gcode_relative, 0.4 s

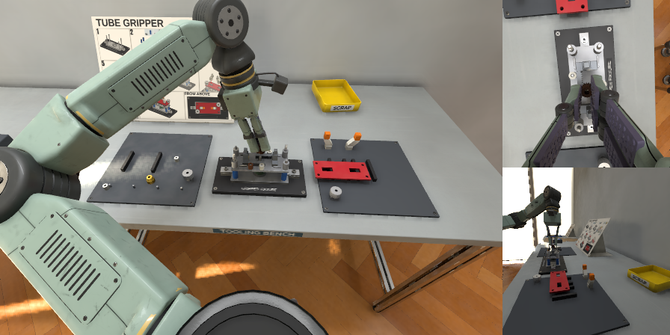R 640 -14 971, -3 -27 -96, -99 13 0, 11. Base. Camera 235 1 1320, 68 1 -73, 1 -100 0

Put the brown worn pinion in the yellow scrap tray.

G91 G1 X64.7 Y-52.4 Z7.0 A0.8 B-6.4 C-2.0 S0.0
